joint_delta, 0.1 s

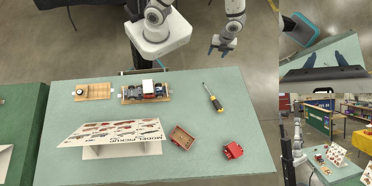R joints -35 19 135 2 26 79, 355 214 130, -1 1 -100, 70 71 1, 64. Torso joints 531. Base. Camera 659 -393 892, -37 14 -92, 48 88 -6

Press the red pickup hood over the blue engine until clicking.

R587539432488529364500 B501500500
